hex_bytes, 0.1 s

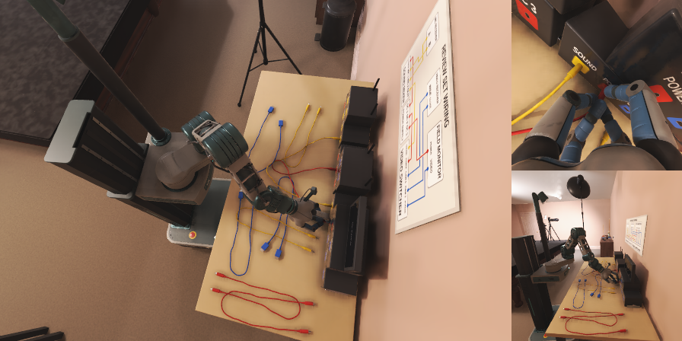R 153 1034 202, 70 69 -16, -22 0 -97, 1, tips 0 -10 158, 31 0 157, 0 10 156, 8 0 142. Base. Camera 1064, -9 92 38, 100 10 0

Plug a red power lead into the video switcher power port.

800800800800800800FFF800800800800800800800800800800800800800800800
